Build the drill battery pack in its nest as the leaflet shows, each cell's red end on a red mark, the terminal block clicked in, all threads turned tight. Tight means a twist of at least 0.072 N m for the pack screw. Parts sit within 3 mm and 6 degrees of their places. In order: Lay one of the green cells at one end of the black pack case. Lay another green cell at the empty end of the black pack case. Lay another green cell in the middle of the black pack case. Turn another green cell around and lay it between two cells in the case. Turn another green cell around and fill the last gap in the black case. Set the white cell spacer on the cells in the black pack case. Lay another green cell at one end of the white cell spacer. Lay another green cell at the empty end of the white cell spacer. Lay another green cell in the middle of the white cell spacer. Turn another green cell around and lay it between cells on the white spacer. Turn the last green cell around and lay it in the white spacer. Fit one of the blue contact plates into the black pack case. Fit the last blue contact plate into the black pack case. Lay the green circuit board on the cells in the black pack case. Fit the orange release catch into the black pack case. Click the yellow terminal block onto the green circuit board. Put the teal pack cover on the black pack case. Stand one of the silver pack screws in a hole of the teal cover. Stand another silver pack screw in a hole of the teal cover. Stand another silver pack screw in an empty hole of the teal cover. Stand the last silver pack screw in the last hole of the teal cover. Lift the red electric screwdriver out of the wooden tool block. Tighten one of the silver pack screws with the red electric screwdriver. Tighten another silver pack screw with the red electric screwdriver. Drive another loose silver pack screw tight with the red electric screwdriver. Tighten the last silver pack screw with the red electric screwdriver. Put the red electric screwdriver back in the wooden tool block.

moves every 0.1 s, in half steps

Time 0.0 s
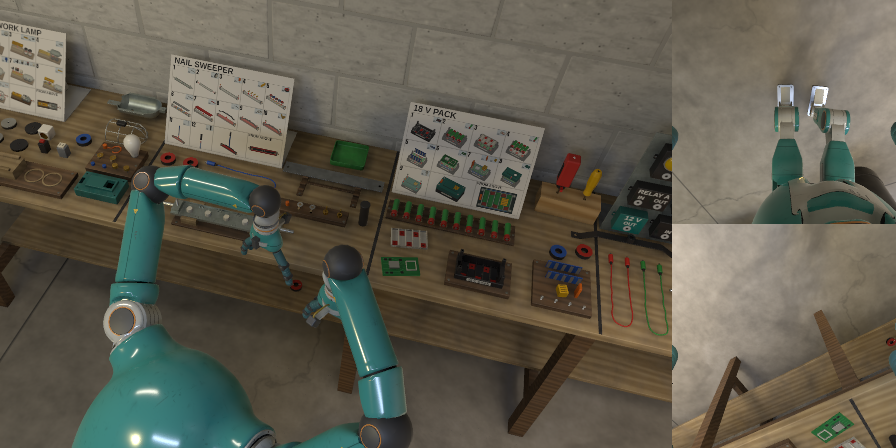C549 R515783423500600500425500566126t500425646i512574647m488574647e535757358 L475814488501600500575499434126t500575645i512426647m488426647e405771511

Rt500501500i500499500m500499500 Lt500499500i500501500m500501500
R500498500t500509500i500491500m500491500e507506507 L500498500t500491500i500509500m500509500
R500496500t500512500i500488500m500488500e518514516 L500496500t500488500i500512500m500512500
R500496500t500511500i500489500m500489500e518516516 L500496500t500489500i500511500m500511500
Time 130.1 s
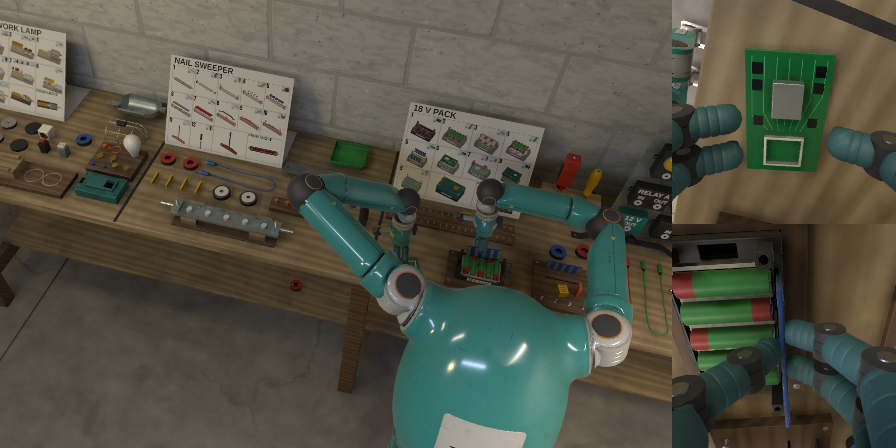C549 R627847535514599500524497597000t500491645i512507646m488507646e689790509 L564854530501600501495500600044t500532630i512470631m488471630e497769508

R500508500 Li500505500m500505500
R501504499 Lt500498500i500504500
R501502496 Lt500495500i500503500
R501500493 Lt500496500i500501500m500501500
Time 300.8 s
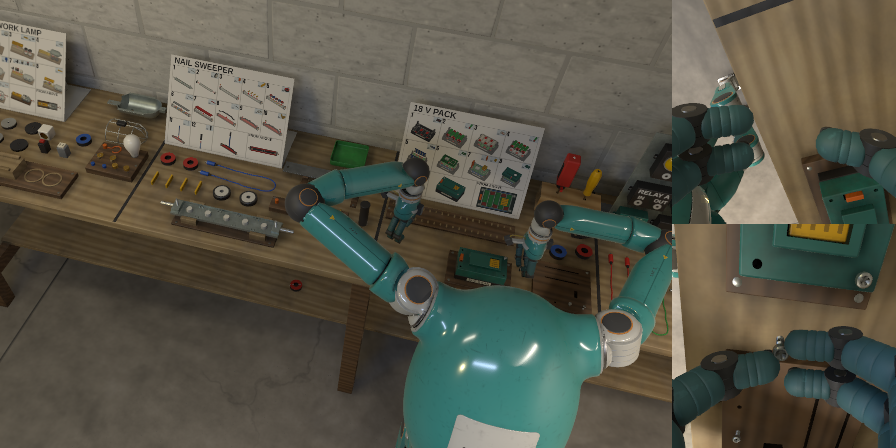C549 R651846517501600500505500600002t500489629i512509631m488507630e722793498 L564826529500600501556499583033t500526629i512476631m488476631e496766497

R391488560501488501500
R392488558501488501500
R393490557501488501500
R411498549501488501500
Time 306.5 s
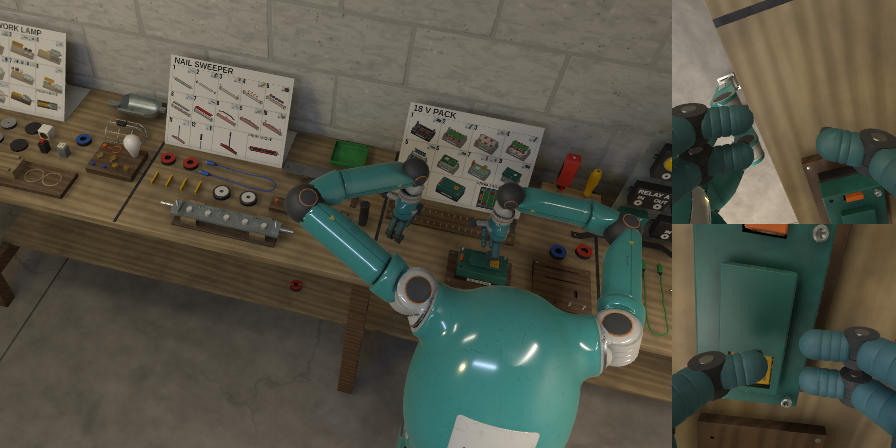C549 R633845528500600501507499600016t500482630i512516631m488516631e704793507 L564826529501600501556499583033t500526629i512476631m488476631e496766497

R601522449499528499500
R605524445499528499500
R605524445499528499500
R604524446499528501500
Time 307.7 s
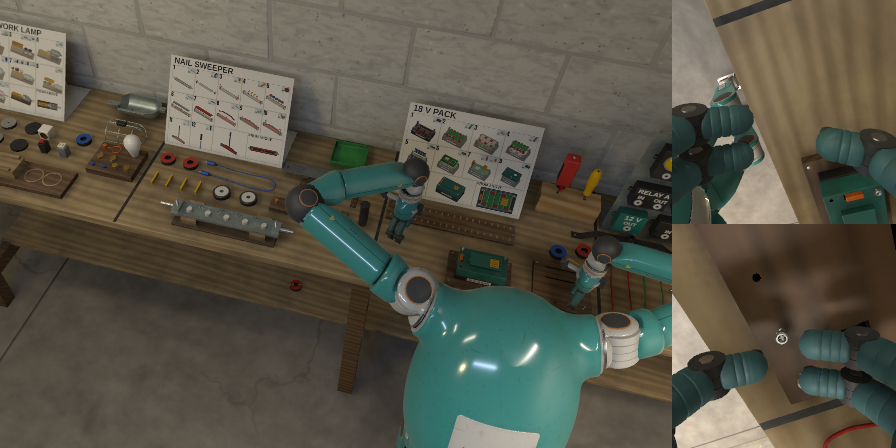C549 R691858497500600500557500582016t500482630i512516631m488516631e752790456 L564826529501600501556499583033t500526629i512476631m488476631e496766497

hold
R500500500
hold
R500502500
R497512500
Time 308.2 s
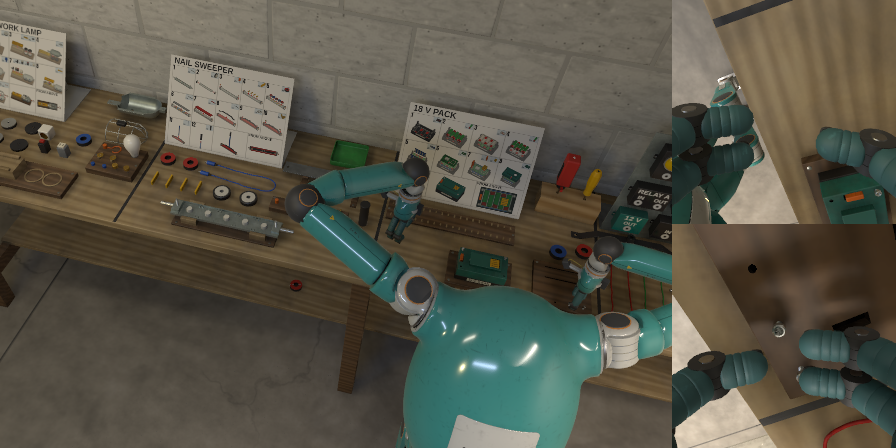C549 R692858497500600500558500582016t500482630i512516631m488516631e752790455 L564826529501600501556499583033t500526629i512476631m488476631e496766497

R497524500
R499530499
R499528499
R500520500
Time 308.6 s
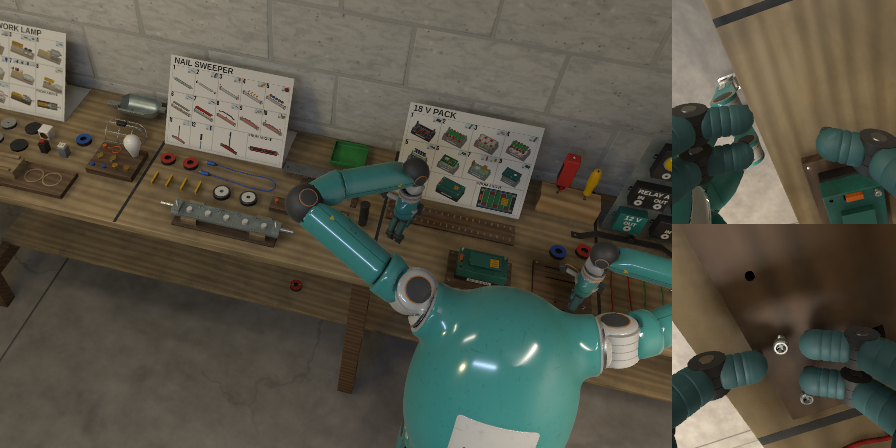C549 R691864497500600500558500582016t500482630i512516631m488516631e752793456 L564826529501600501556499583033t500526629i512476631m488476631e496766497

hold
R500502500
Rt500505500i500496500m500496500
Rt500506500i500495500m500495500
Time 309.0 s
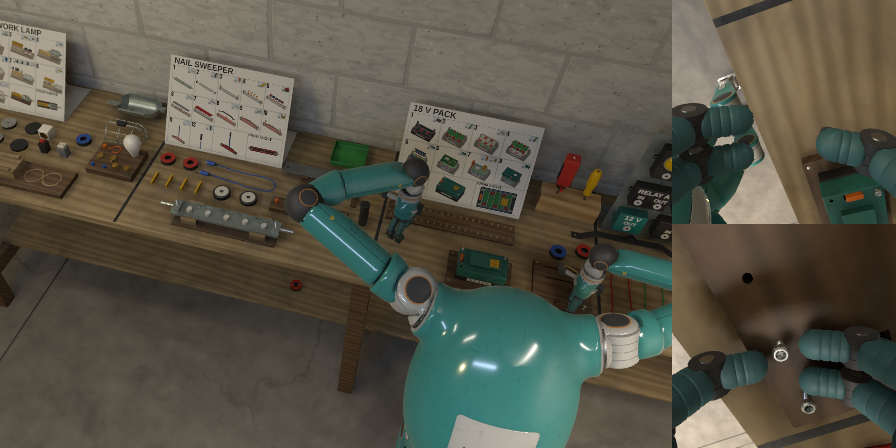C549 R691865497500600500558500582015t500483630i512516631m488515631e752794456 L564826529501600501556499583033t500526629i512476631m488476631e496766497

Ri500495500m500495500
Rt500504500i500495500m500495500
Rt500503500i500495500m500495500
Rt500503500i500495500m500495500
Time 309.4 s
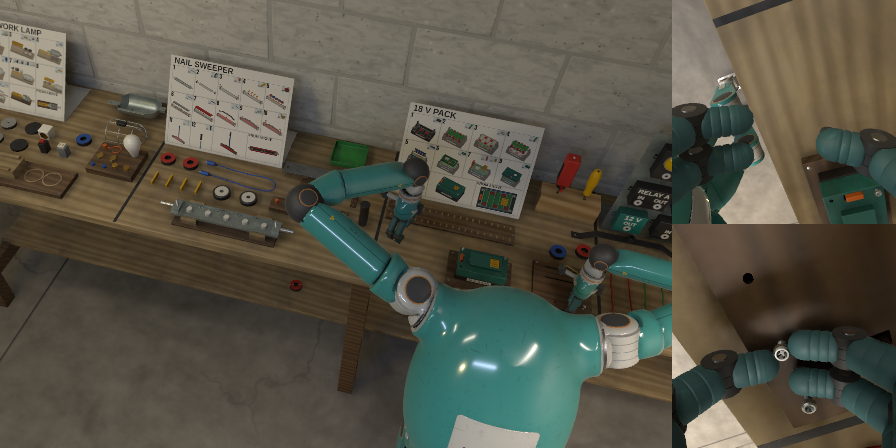C549 R691865497500600500558500582003t500489630i512510631m488509631e752794456 L564826529501600501556499583033t500526629i512476631m488476631e496766497

Rt500499500i500500499m500495500
Rt500500498i500499498m500500499
hold
Rt500503499i500497500m500501500
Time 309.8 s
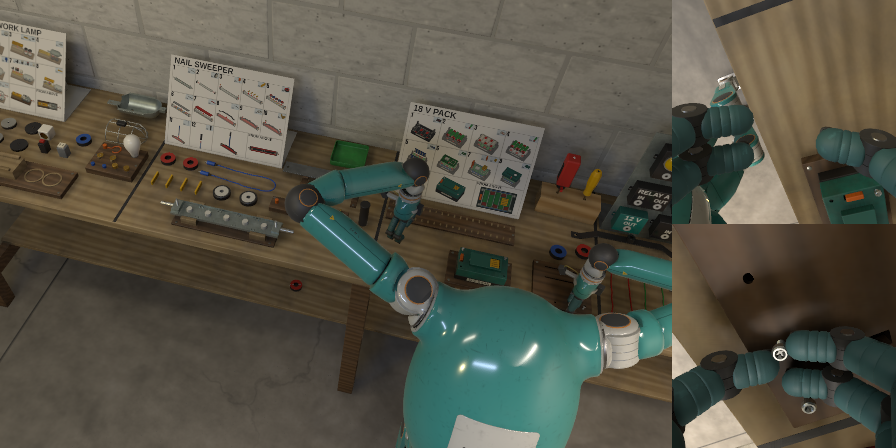C549 R691865497500600500558500582002t500489629i512509630m488506630e752794456 L564826529501600501556499583033t500526629i512476631m488476631e496766497

Ri500498500
Rt500502500m500499500
hold
Ri500497499
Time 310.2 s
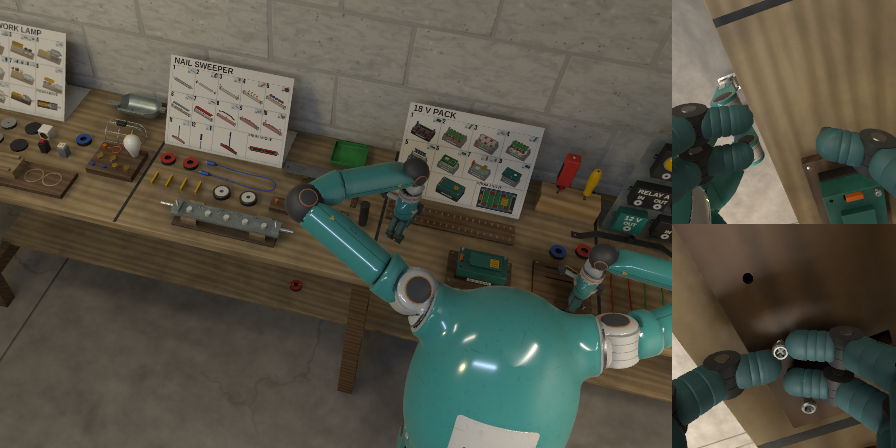C549 R691865497500600500558500582001t500490630i512509631m488507630e752794456 L564826529501600501556499583033t500526629i512476631m488476631e496766497

R500496500
R500490500
R500482500
R500478500
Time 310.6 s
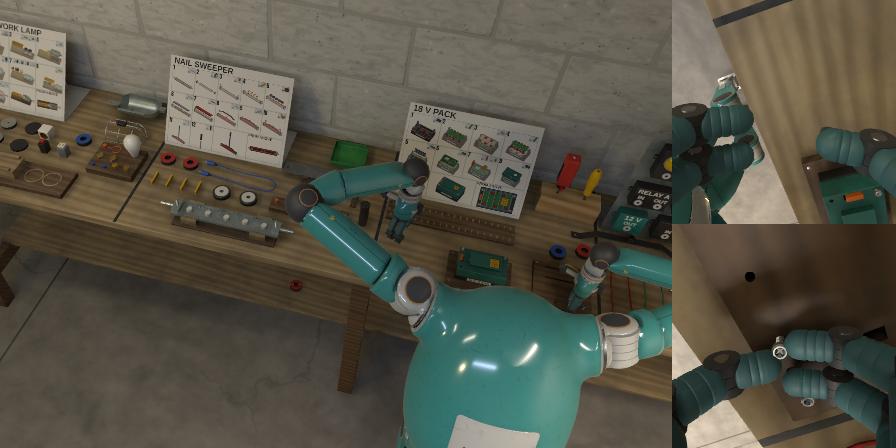C549 R691863497500600500558500582000t500490630i512509631m488506630e752793456 L564826529501600501556499583033t500526629i512476631m488476631e496766497

R497476500500502500500
R489472503500506500500
R466470510500514500500
R440470518500526500500
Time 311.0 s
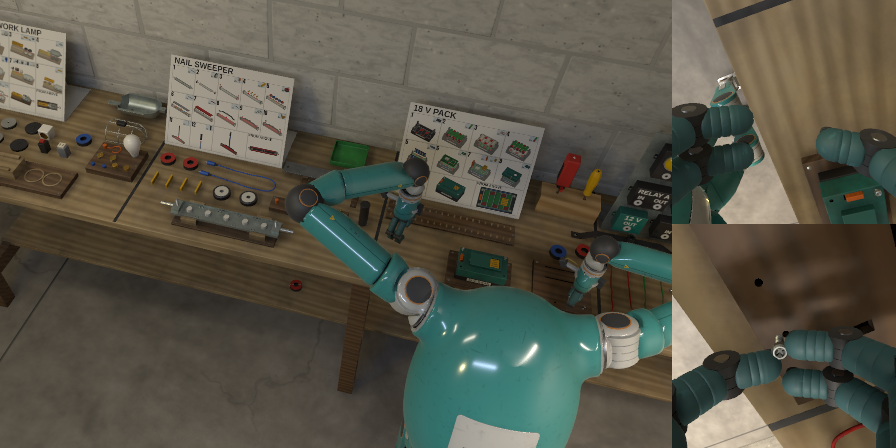C549 R688857498500600500562500578000t500490630i512509631m488506630e751791459 L564826529501600501556499583033t500526629i512476631m488476631e496766497

R411474529500538500500e455510602
R391476536500546500500e431510622
R381478535500550500500e414508622
R382478533500550500500e407504610
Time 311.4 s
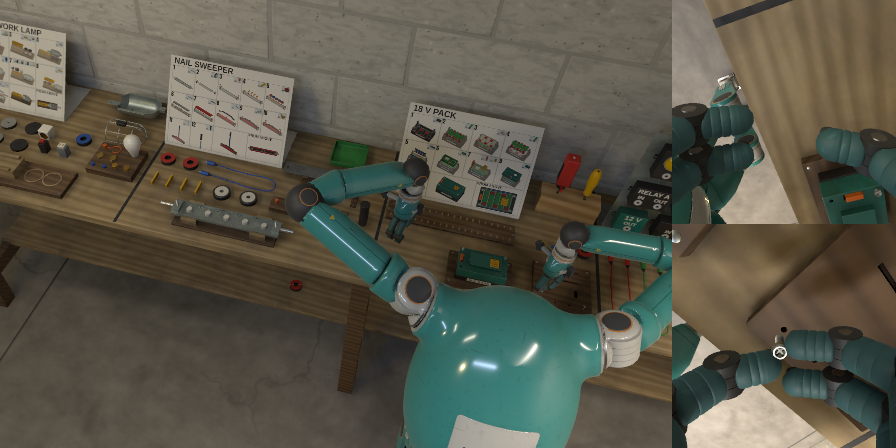C549 R666851505501600500584499555000t500490630i512509631m488506630e737793483 L564826529500600501556499583033t500526629i512476631m488476631e496766497

R389480531500546500500e406498593
R404482528500542503500e412494572
R433486520501530501500
R458492513501518501500
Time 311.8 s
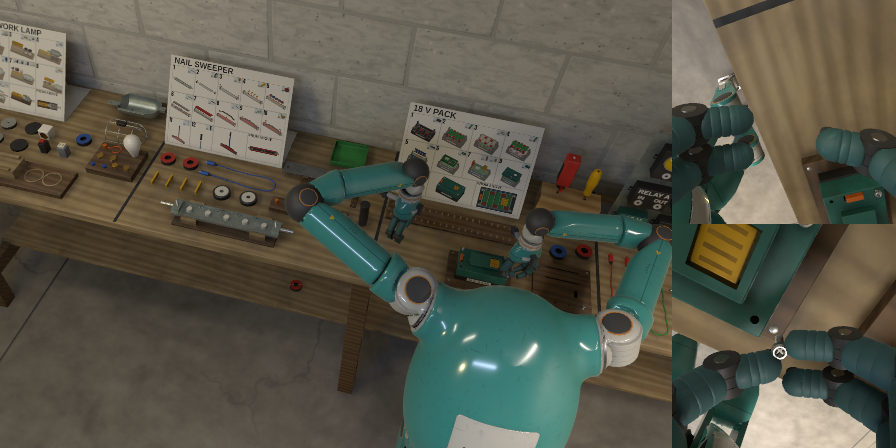C549 R646848511501600500596499528000t500490630i512509631m488506630e719792499 L564826529500600501556499583033t500526629i512476631m488476631e496766497

R482496505501508501500
hold
R500500500
hold
R500502500
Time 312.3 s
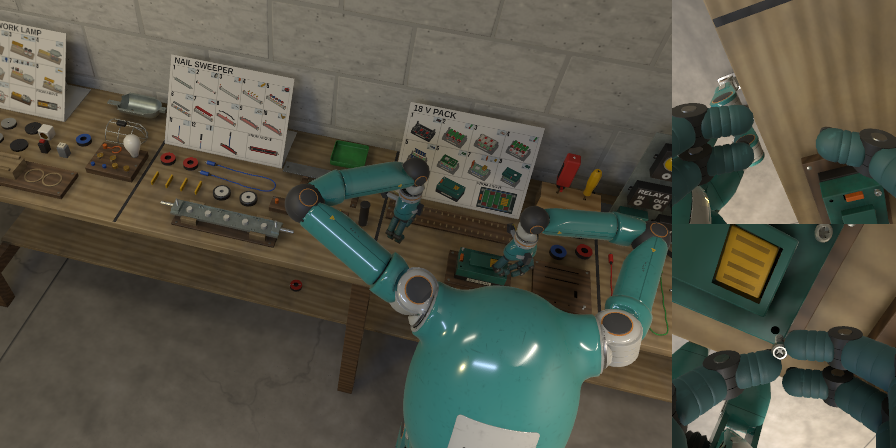C549 R643847511500600501597500524000t500490630i512509631m488506630e717792501 L564826529501600501556499583033t500526629i512476631m488476631e496766497

R497508500
R496512499
R497510500
R500506500
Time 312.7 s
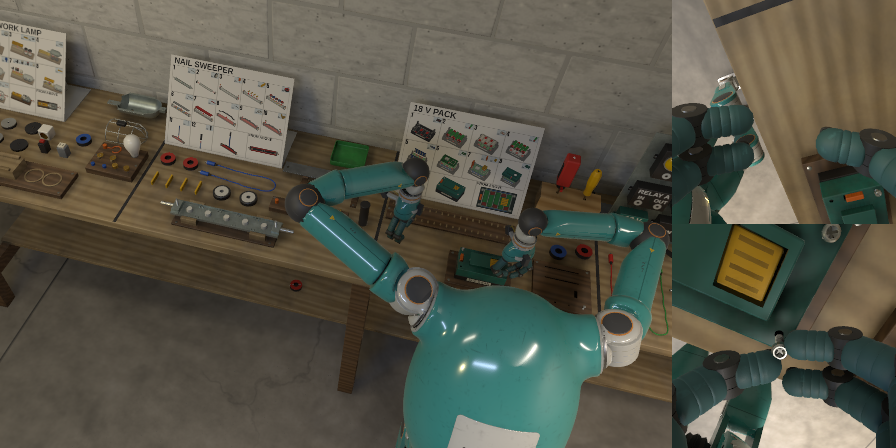C549 R643849511500600501597500524000t500490630i512509631m488506630e716793501 L564826529501600501556499583033t500526629i512476631m488476631e496766497

hold
hold
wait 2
R500502500
R500504500
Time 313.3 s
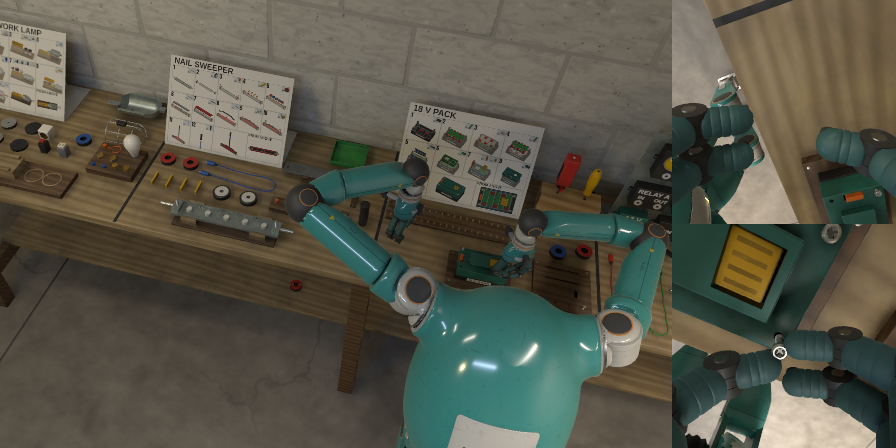C549 R643849511500600501597500525000t500490630i512509631m488506630e716794501 L564826529501600501556499583033t500526629i512476631m488476631e496766497

R500506497
R500506497
R500506497
R500506500
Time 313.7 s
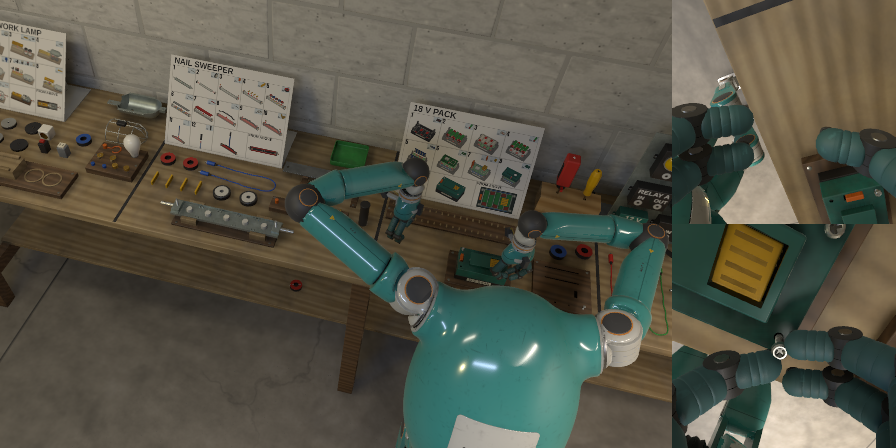C549 R643851511500600501597499525000t500490630i512509631m488506630e716794501 L564826529501600501556499583033t500526629i512476631m488476631e496766497

R500504500
R500502500
hold
hold
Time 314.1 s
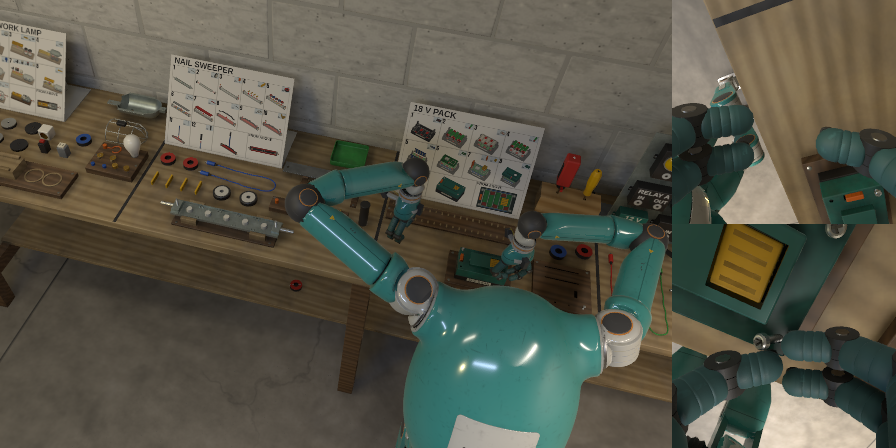C549 R643851511500600501597500525000t500491629i512507630m488506630e716795501 L564826529501600501556499583033t500526629i512476631m488476631e496766497

R500502500
R500504500t500501500
R500506500
hold
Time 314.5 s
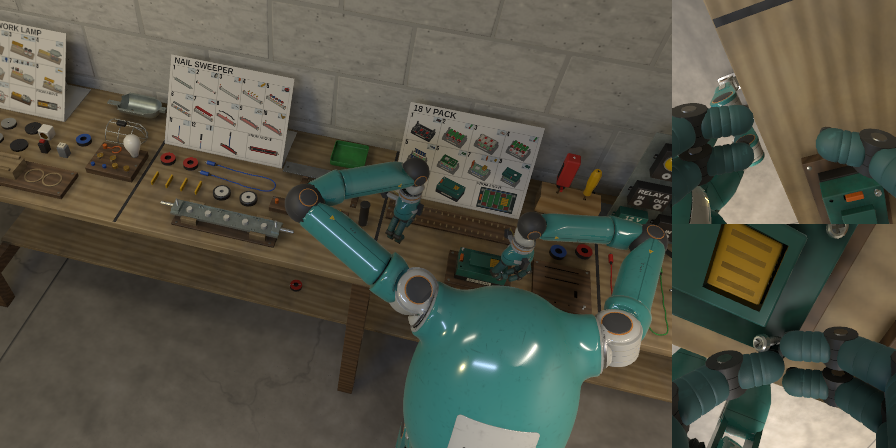C549 R643852511500600501597500525000t500491629i512506630m488506630e716795501 L564826529501600501556499583033t500526629i512476631m488476631e496766497

R500502500m500499500
hold
hold
Ri500499500
hold
Rt500501500
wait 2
R501500499t500499500i500501500m500501500
Rt500495500i500505500m500505500
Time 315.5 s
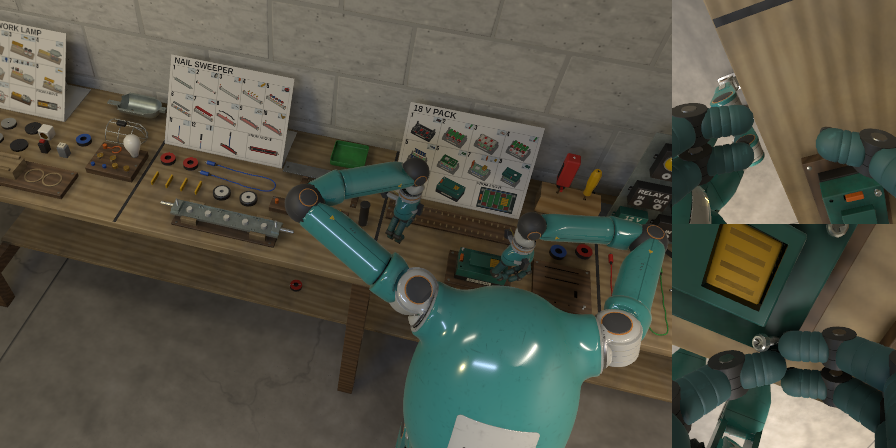C549 R643852511500600501597499525000t500492629i512506630m488506630e717795501 L564826529501600501556499583033t500526629i512476631m488476631e496766497

Rt500492500i500509500m500509500
Rt500492500i500509500m500509500
Rm500506501
hold
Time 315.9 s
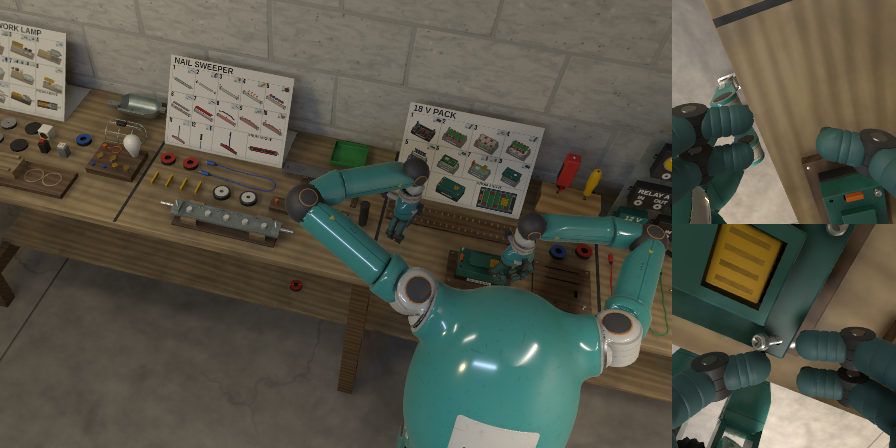C549 R643852511500600501597500525013t500484629i512514630m488514630e717795501 L564826529501600501556499583033t500526629i512476631m488476631e496766497

hold
Rm500501500
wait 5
R496500499
R493500499
R492500503
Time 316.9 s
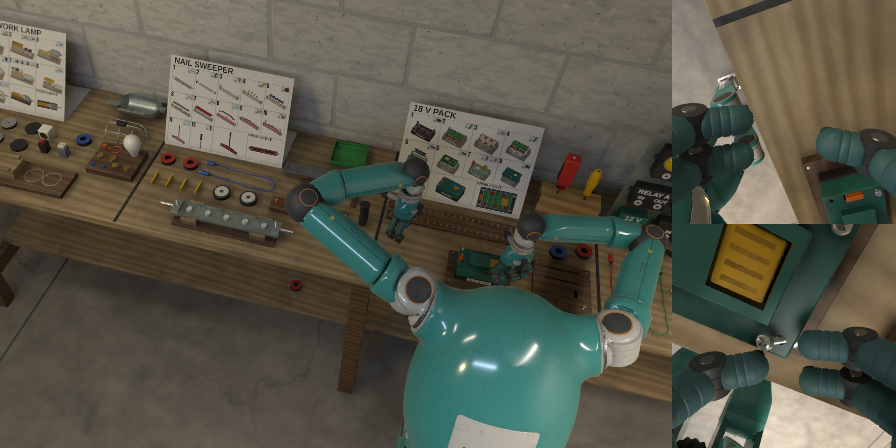C549 R642852511500600501597500525015t500483629i512515630m488515631e716795501 L564826529501600501556499583033t500526629i512476631m488476631e496766497

R492502503
R492502503
R493500505
R495500506
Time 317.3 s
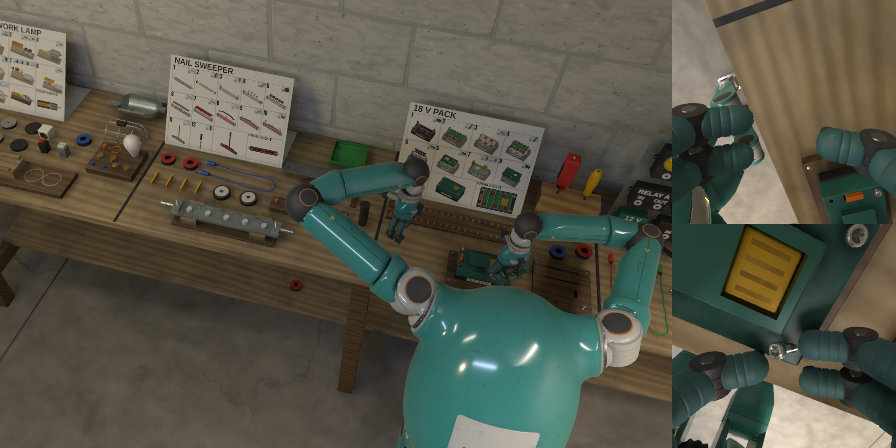C549 R641852512500600501597499525015t500483629i512515630m488515631e714796502 L564826529501600501556499583033t500526629i512476631m488476631e496766497

R497500506
R499500504
hold
hold
Rt500504500i500496500m500496500
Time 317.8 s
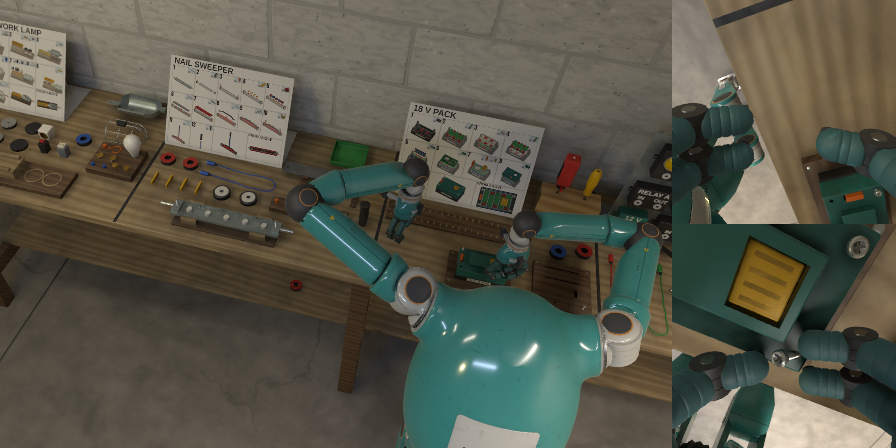C549 R640852512500600501597499525015t500483629i512515630m488515631e714796503 L564826529501600501556499583033t500526629i512476631m488476631e496766497

Rt500505500m500495500
Ri500495500m500495500
Rt500504500i500495500m500495500
Rt500503500i500495500m500495500
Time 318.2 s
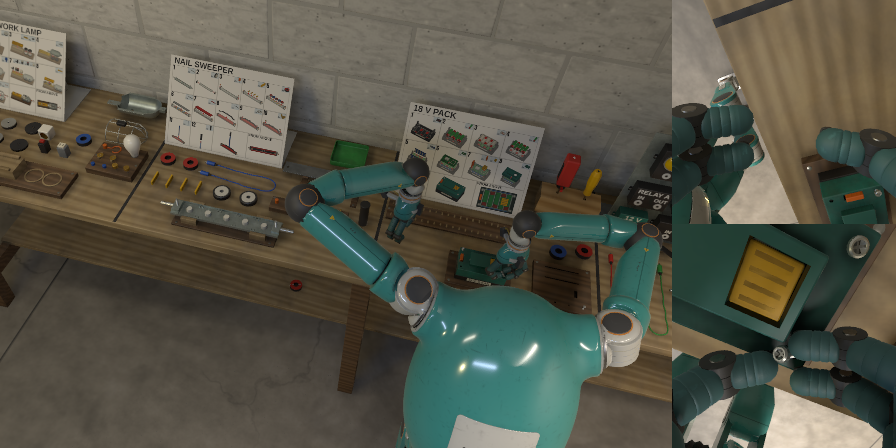C549 R640852512500600501597499525004t500488629i512510630m488510631e714796503 L564826529501600501556499583033t500526629i512476631m488476631e496766497

Rt500503500i500495500m500495500
Rt500499500i500499500m500498500
Rt500500499m500500499
Ri500500499
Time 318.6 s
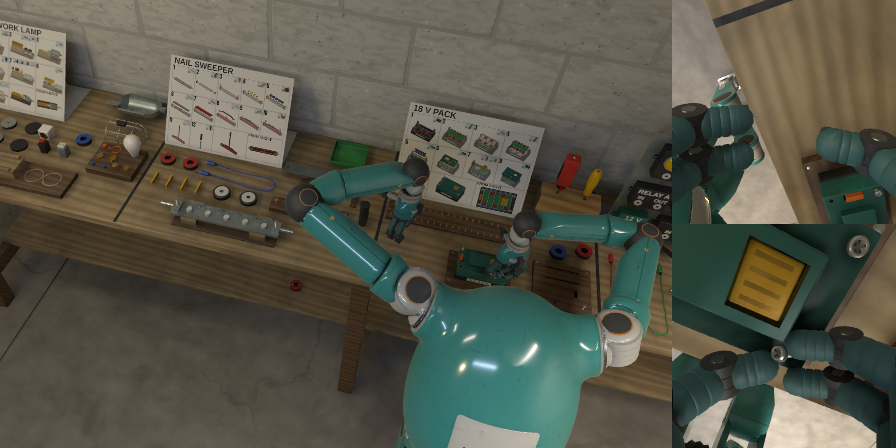C549 R640852512500600501597499525002t500488629i512509631m488507630e714796503 L564826529501600501556499583033t500526629i512476631m488476631e496766497

Rt500502499i500498499m500499500
Rm500499500
hold
hold
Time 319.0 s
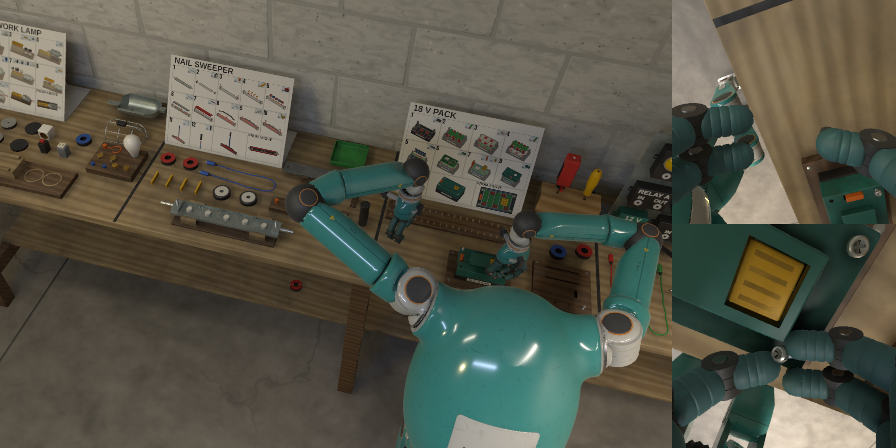C549 R640852512500600501597499525001t500489629i512509631m488506630e714796503 L564826529501600501556499583033t500526629i512476631m488476631e496766497

R501500499
R504498498
R506496497t500501500
R506498497
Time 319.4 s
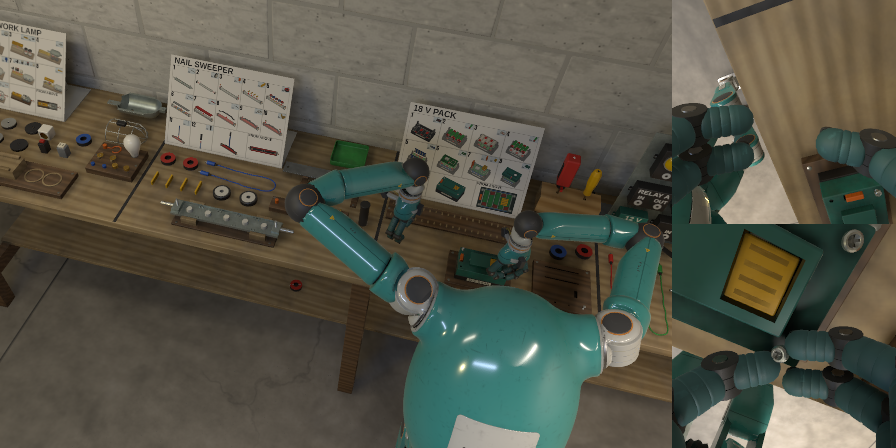C549 R641852512500600501597500525001t500489629i512509631m488506630e714795502 L564826529501600501556499583033t500526629i512476631m488476631e496766497

R507498498
R507500498i500498499
R506500497
R504500498
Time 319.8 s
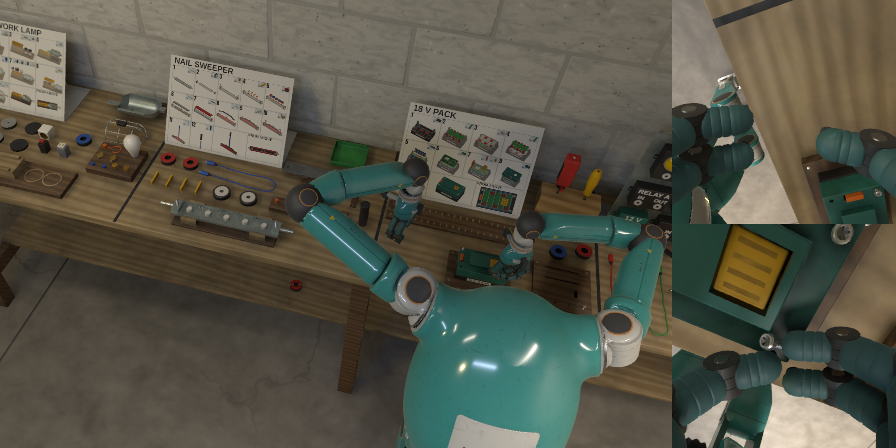C549 R642852511500600501597500525000t500490629i512507630m488506630e716795502 L564826529501600501556499583033t500526629i512476631m488476631e496766497

R504500498t500501500
R504500498
R503500497
Rm500499500
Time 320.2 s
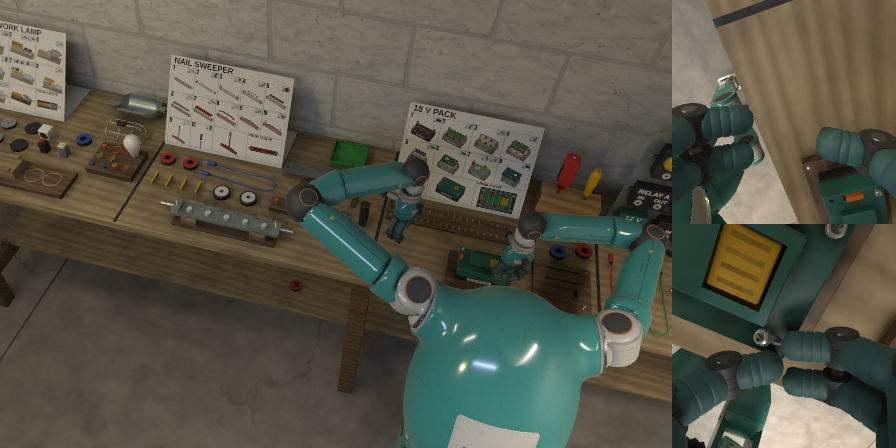C549 R643852511500600501597500525000t500491629i512507630m488506630e717795501 L564826529501600501556499583033t500526629i512476631m488476631e496766497

R500500500
hold
Ri500499500
hold
R501500501
Rt500499500i500502500m500502500
Rt500495500i500506500m500507500
Rt500493501i500509501m500510501
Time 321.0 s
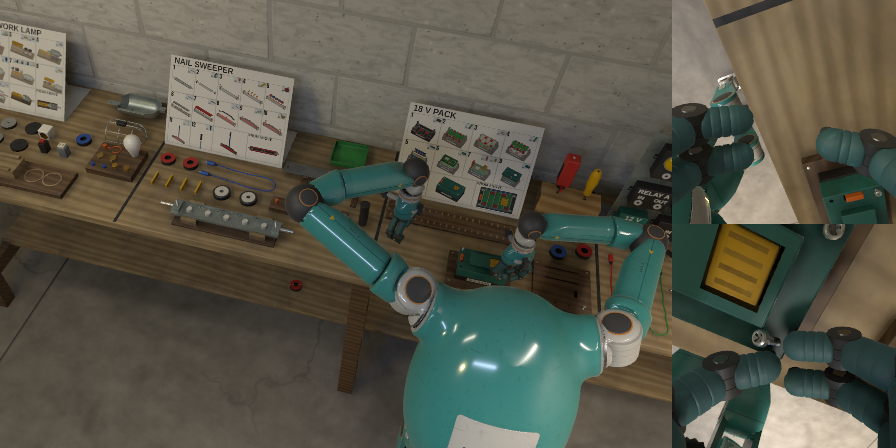C549 R643852511500600501597500525003t500488629i512509630m488509630e717795501 L564826529501600501556499583033t500526629i512476631m488476631e496766497

hold
hold
Rt500498500i500502500m500502500
hold
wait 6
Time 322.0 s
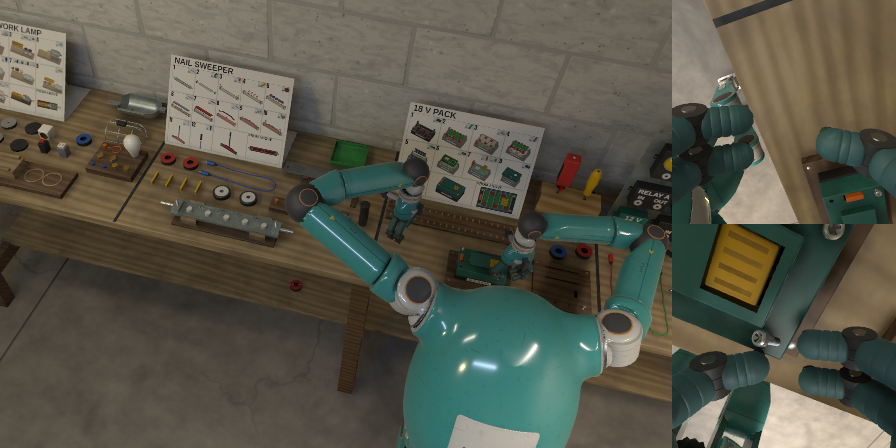C549 R643852511500600501597500525015t500483630i512515631m488515631e717795501 L564826529501600501556499583033t500526629i512476631m488476631e496766497

R496500499
R492500500
R490500502
R492502503
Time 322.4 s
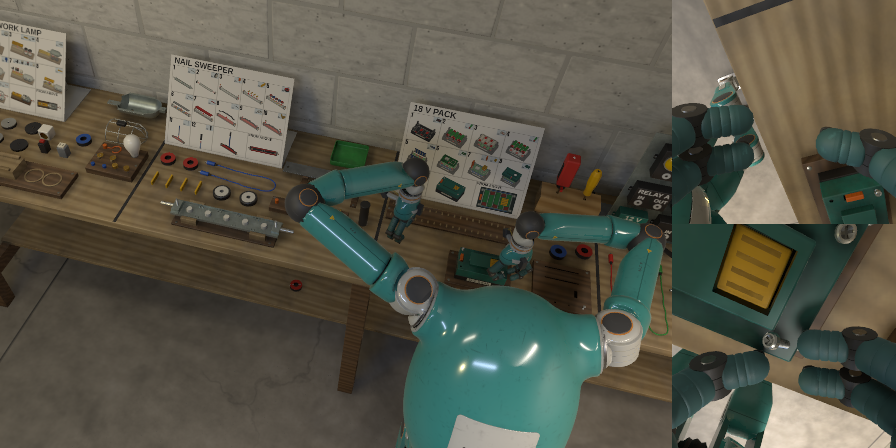C549 R641852511500600501597499525015t500483630i512515631m488515631e715795502 L564826529501600501556499583033t500526629i512476631m488476631e496766497

R492502506
R492500506
R495500506
R497500506499500499500
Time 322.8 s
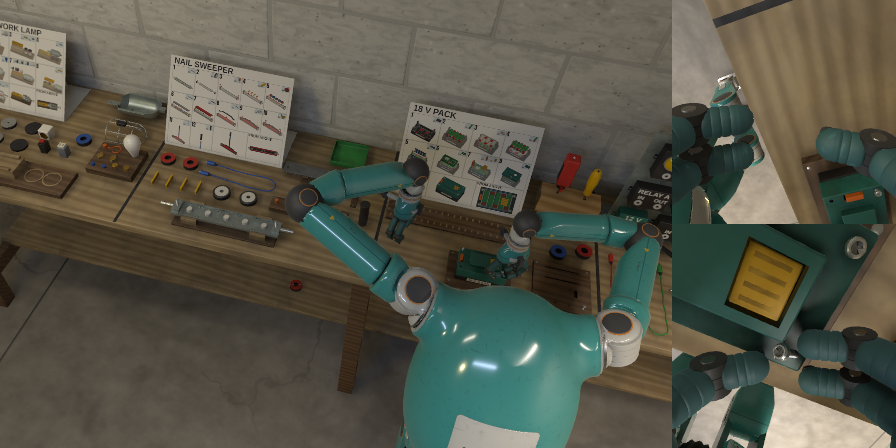C549 R640852512500600501597499525015t500483630i512515631m488515631e714796503 L564826529501600501556499583033t500526629i512476631m488476631e496766497

R499500504495504493500
R499500501491506483500
R497500500488508478500
R497498500486510477500
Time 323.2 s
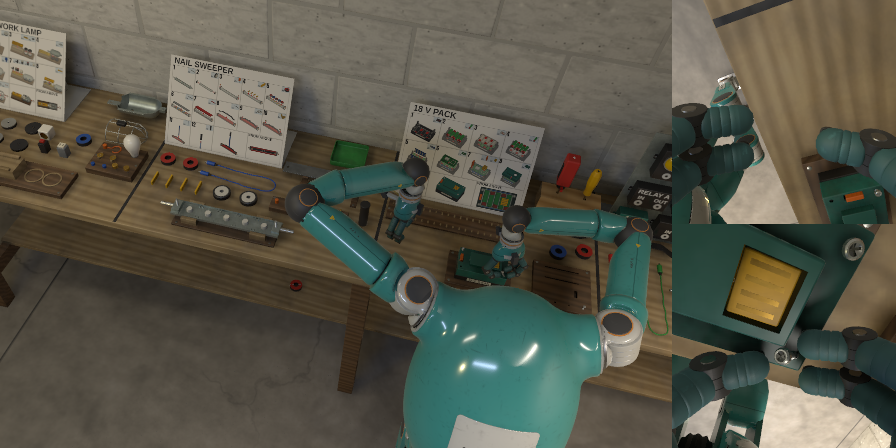C549 R640852513512599493597489520015t500483630i512515631m488515631e708794506 L564826529501600501556499583033t500526629i512476631m488476631e496766497

R500498500488510475500
R500498500488510475500e453476516
R500500500488510478500e454464512
R500500500488508481500e458464507
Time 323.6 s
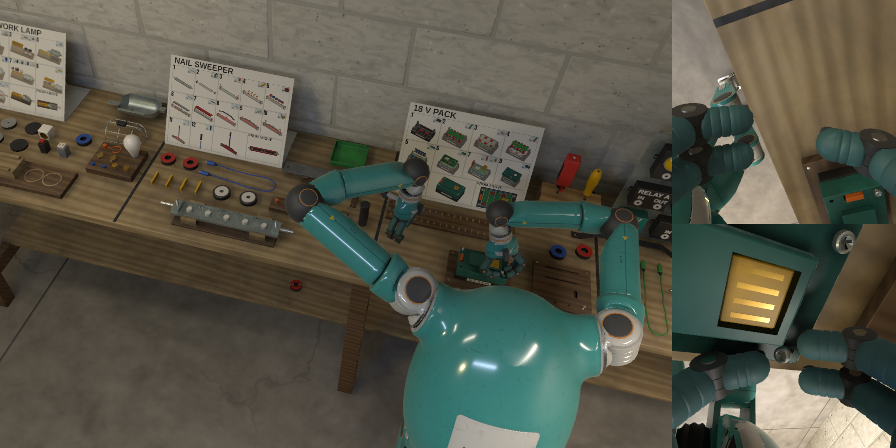C549 R640851513527595483596476515015t500484629i512515631m488515631e697789509 L564826529500600501556499583033t500526629i512476631m488476631e496766497

R500502500491506483500e465472506
R500502500494504489500
R500504500497502494500
hold
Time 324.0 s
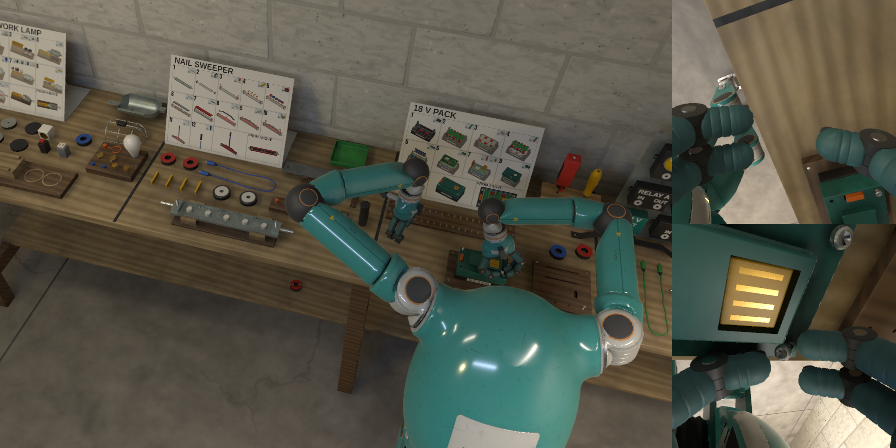C549 R640851512534591477594469513014t500484629i512515631m488515631e692786510 L564826529501600501556499583033t500526629i512476631m488476631e496766497

Rt500499501
hold
hold
Rt500498502
R503504503
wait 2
R503506500t500504501i500496500m500495500
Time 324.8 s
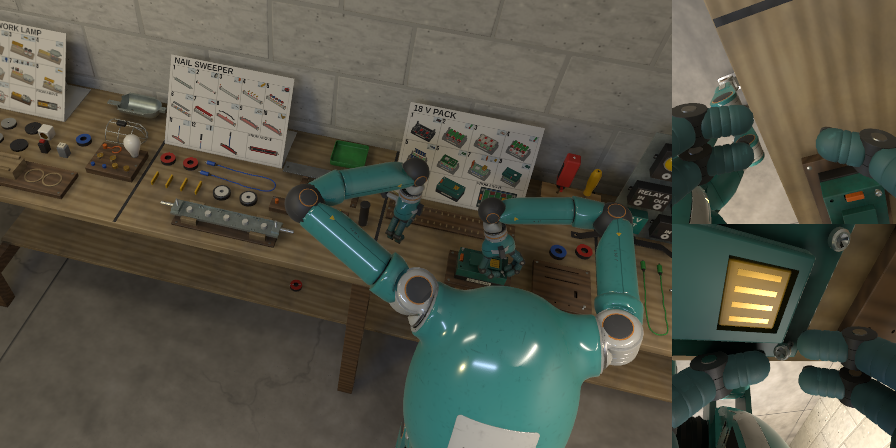C549 R640851513534591477594469513014t500484630i512515631m488515631e692786510 L564826529501600501556499583033t500526629i512476631m488476631e496766497

Rt500505500i500495500
Rt500505500i500495500m500495500
Rt500505500i500495500m500495500
Rt500504500i500495500m500495500
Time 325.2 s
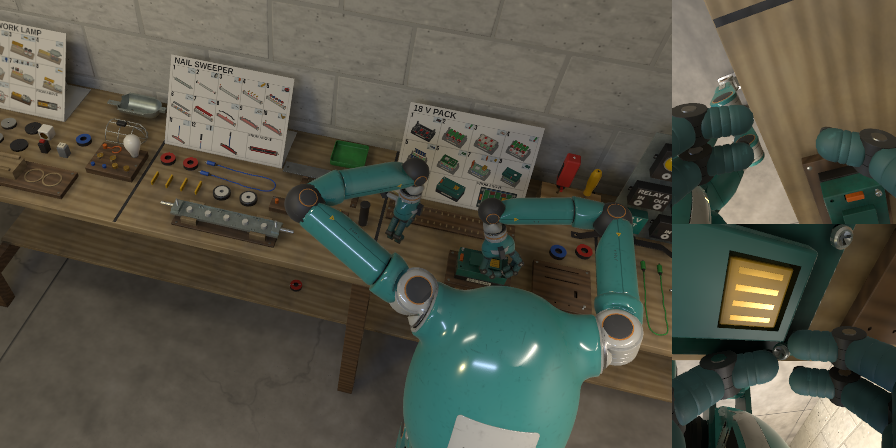C549 R640851512534591477594469513004t500489630i512510631m488509631e692786510 L564826529501600501556499583033t500526629i512476631m488476631e496766497

Rt500499500i500499500m500495500
Rt500500499i500499499m500499499
hold
Rt500502499i500497498m500500499
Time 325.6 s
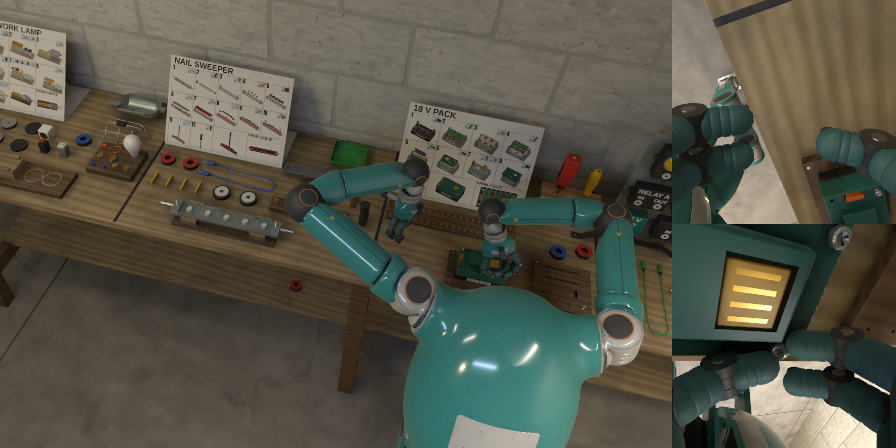C549 R640851512534591477594468513002t500489629i512509631m488507630e692786510 L564826529501600501556499583033t500526629i512476631m488476631e496766497

Ri500498499
hold
Rt500501500
hold
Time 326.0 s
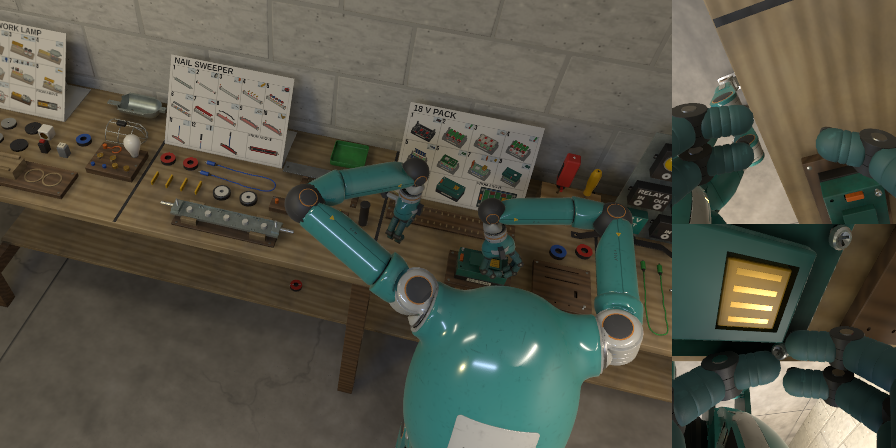C549 R640851512534591477594468513001t500489629i512509631m488507630e692786510 L564826529501600501556499583033t500526629i512476631m488476631e496766497

R501502501501500501500
R501502501506500508500e515492495
R503502500511498515500
R504500498512498516500
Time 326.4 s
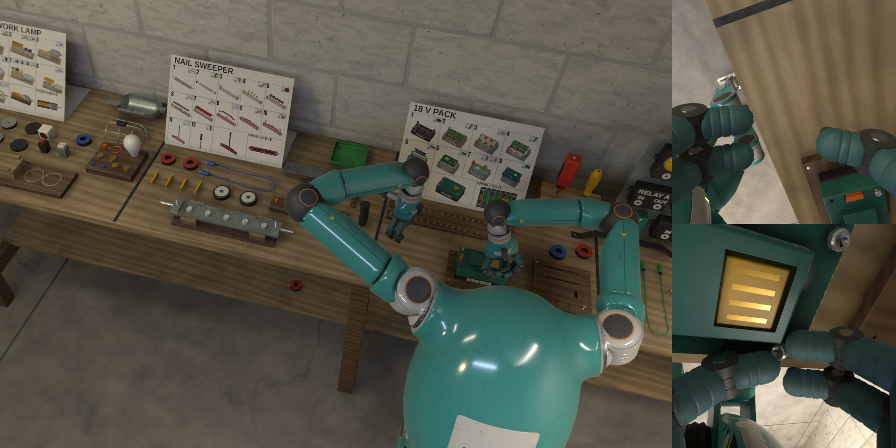C549 R641851512528595483596474513001t500489629i512509631m488506630e696784509 L564826529501600501556499583033t500526629i512476631m488476631e496766497

R503500497512498516500
R501500499513498518500
R501500499512498519500
R504500498512498519500
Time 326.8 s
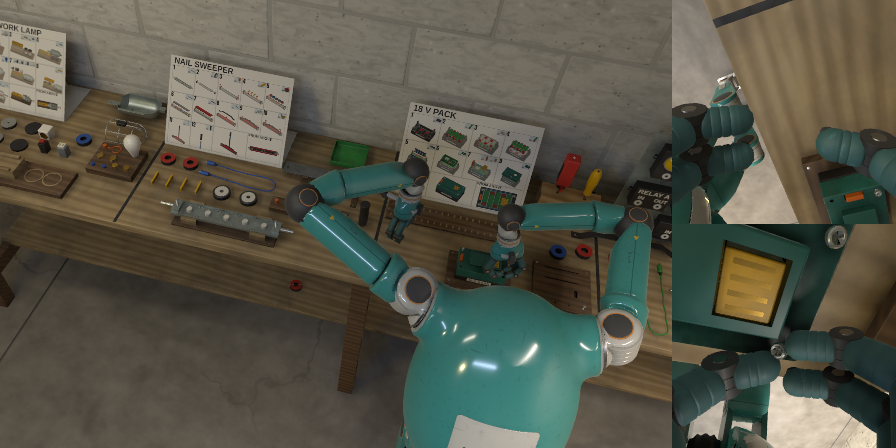C549 R641851512515599492598486512001t500489629i512509631m488506630e704784506 L564826529501600501556499583033t500526629i512476631m488476631e496766497

R504500498513498518500
R503500497513498518500
R503500497512500516500
R501500499506500511500
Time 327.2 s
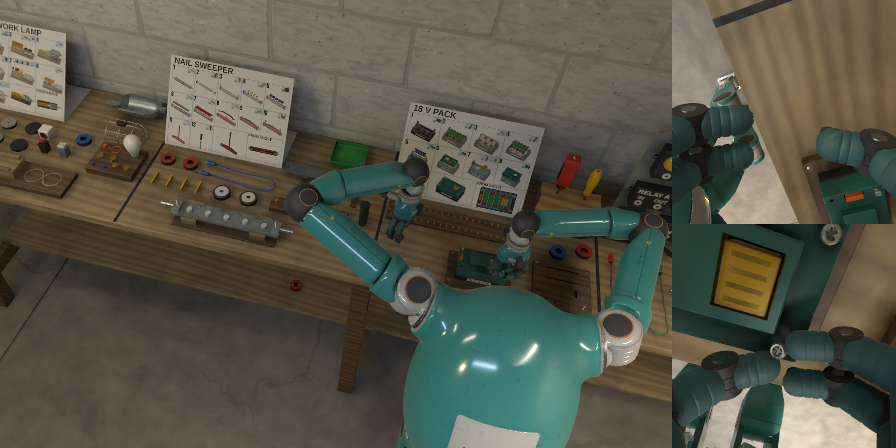C549 R641851512503600502599497512001t500489629i512509631m488506630e712785502 L564826529501600501556499583033t500526629i512476631m488476631e496766497

hold
hold
R500500500506500508500
R501500499513498518500
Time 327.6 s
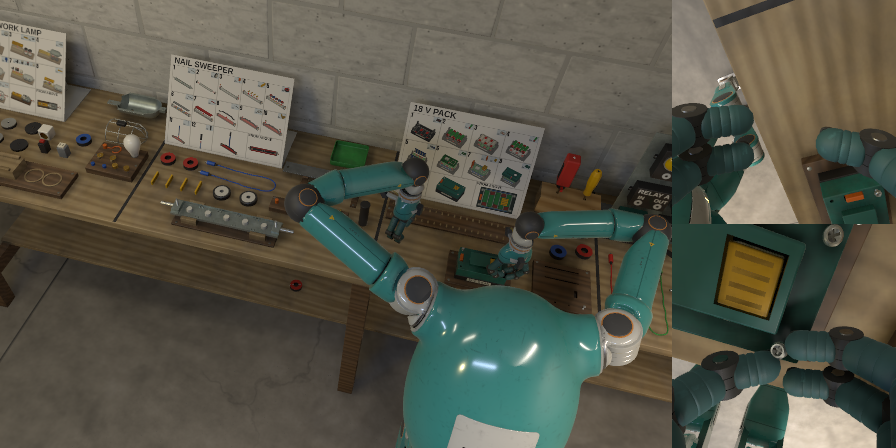C549 R641851512498600505599502513001t500489629i512509631m488506630e715786501 L564826529501600501556499583033t500526629i512476631m488476631e496766497

R504500498516498521500
R504500498515498519500
R501500499515498519500
R501500499515498519500
